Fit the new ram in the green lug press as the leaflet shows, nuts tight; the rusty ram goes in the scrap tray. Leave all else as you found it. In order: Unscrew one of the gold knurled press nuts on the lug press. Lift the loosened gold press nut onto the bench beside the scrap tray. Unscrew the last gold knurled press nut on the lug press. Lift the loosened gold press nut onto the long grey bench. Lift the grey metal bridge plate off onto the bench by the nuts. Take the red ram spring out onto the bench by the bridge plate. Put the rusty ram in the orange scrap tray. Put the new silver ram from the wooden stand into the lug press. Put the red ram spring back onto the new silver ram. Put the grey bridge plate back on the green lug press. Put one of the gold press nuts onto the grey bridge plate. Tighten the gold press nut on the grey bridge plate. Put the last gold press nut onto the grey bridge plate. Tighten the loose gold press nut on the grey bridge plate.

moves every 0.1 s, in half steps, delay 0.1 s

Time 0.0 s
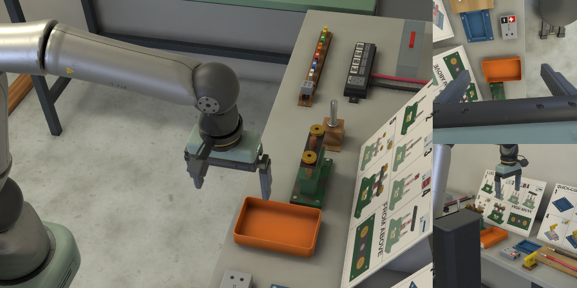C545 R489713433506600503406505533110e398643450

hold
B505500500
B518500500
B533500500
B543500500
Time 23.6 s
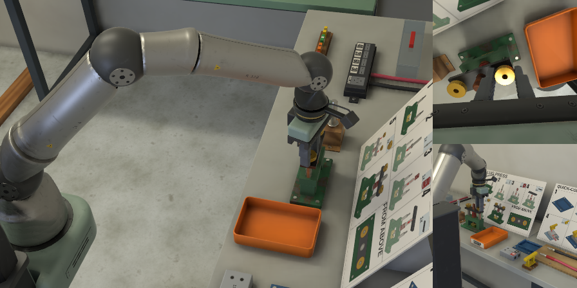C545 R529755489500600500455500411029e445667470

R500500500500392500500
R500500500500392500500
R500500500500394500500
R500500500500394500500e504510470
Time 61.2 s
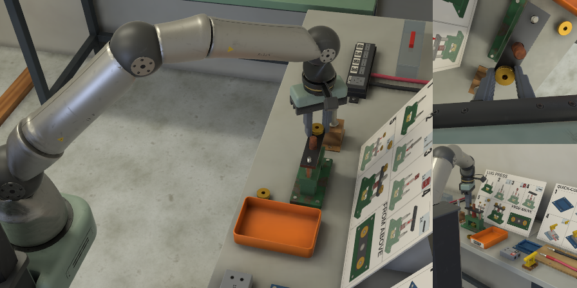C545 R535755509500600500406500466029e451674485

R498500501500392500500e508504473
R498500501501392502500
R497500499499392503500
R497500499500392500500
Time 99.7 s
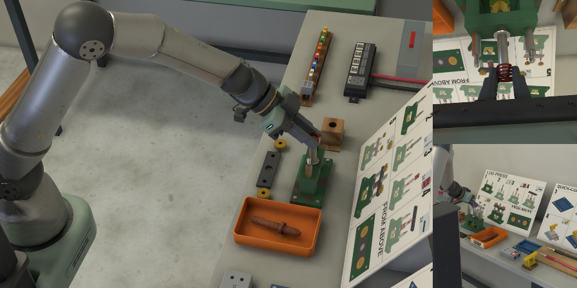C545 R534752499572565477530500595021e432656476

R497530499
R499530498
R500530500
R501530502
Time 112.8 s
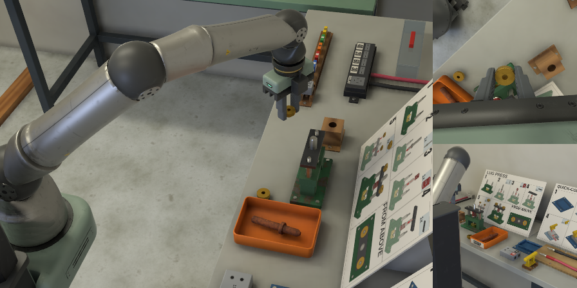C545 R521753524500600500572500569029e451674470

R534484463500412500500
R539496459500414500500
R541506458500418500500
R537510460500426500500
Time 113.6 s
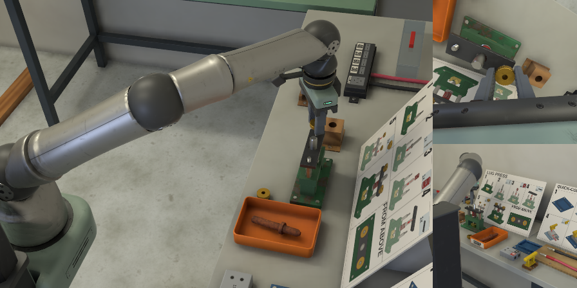C545 R535751509500600500476500597029e459685461

R500500500
R499500498500500500500
hold
R500504500
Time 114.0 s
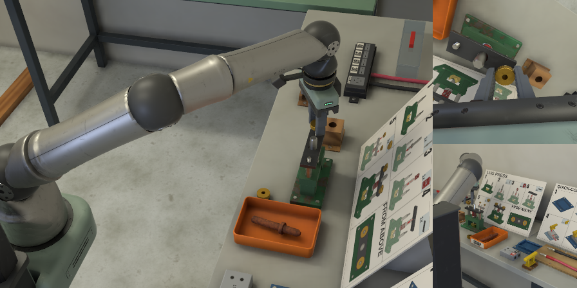C545 R535752509500600500475500597029e459685461

R501510502
R501514502e507510495
R500514500
R500510500
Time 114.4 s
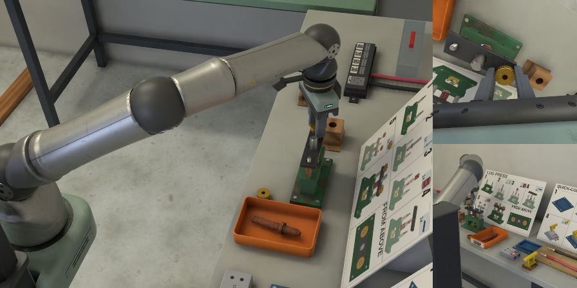C545 R535754509500600500475500597029e459686461

hold
hold
R502502499500546500500
R502502499500594500500
R502502499500608500500
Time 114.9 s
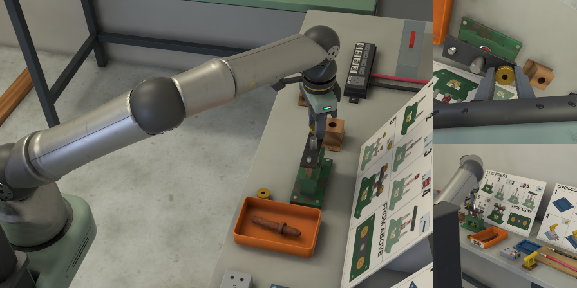C545 R535754509500600500489500599029e459685461

R502502499500608500500
R502502499500608500500e494488516
R502502499500610500500
R502502499500610500500
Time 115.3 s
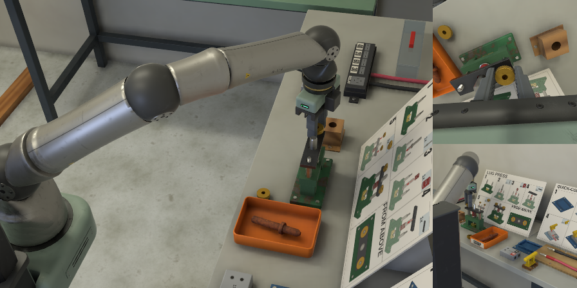C545 R535755509500600500566500575029e457682465

R501502497500608500500
R499502498498606501500e493490518
R499502498498608501500
R499502498500608500500
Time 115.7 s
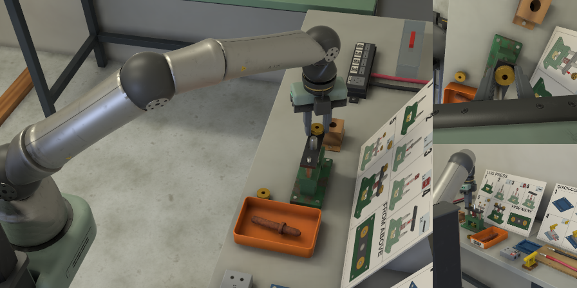C545 R535755509500600500600500501029e455679470

R499502498498608501500
R499502498498608501500
R499502498498608501500e495494518
R499502498498608501500
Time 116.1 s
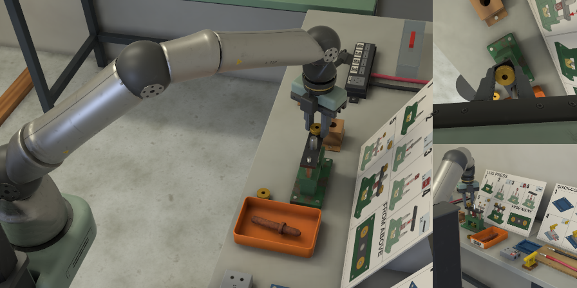C545 R535755509500600500568500426029e454676475

R499502498500608500500
R497502499500608500500
R497502499498608501500
R498502501500608500500
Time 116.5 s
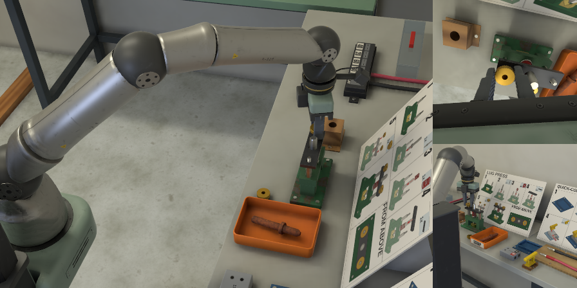C545 R535755509500600500491500400029e452675480

R498502501500608500500e496498517
R498502501501608502500
R498502501500608500500
R498502501498608501500
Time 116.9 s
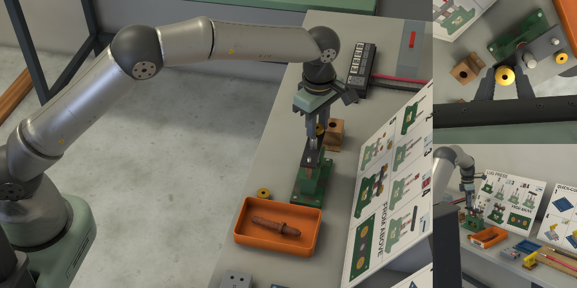C545 R535755509500600500420500440029e451674484

R498502501500608500500
R500502500500608500500
R500502500500606500500
R500502500500606500500e497502519
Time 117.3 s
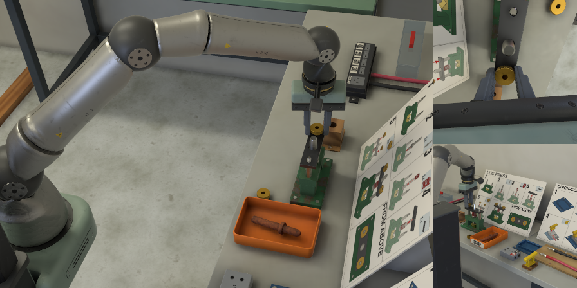C545 R535755509500600500402500520029e449674490

R501502502500592500510
R500502500500516500509
R500502500500434500500
R501500497500398500500
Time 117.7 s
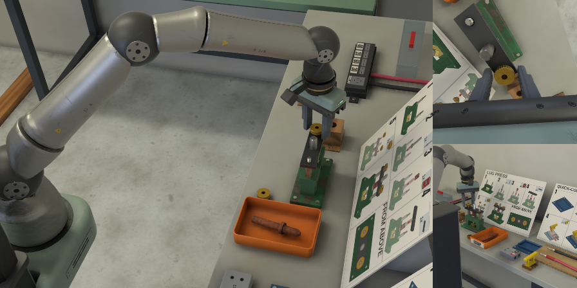C545 R535755509500600500425500566038e449674493

R501500502500392500500
R500500500500392500500e507500471
R500498500500392500500
R500498500500392500500
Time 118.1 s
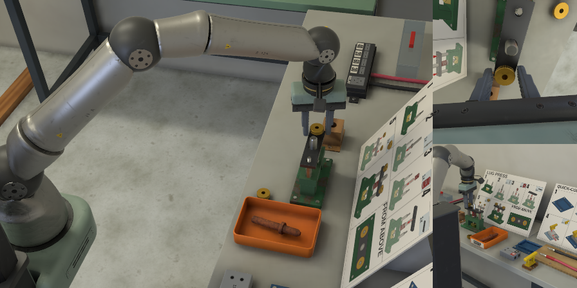C545 R535755509500600500400500491038e450674488

R501500502501392502500
R500502500501392502500
R499500498500392500500e508502473
R498498501500392500500
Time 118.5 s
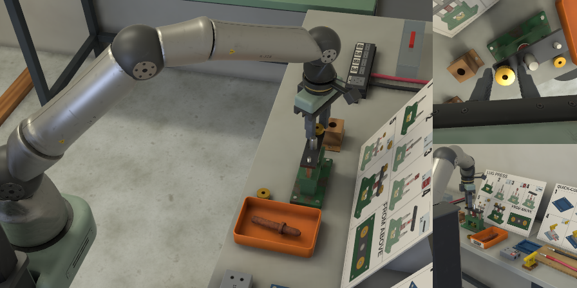C545 R535755509500600500440500420038e451675483

R500500500500394500500
R500502500500394500500
R500500500500392500500
R500500500500392500500e509510475
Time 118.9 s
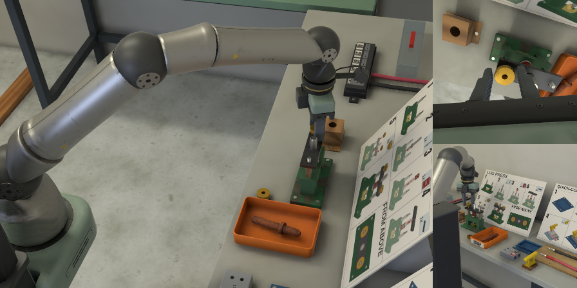C545 R535755509500600500519500402038e453675478

R500500500500392500500
R501500497500392500500
R500500500500394500500
R501500502500392500500
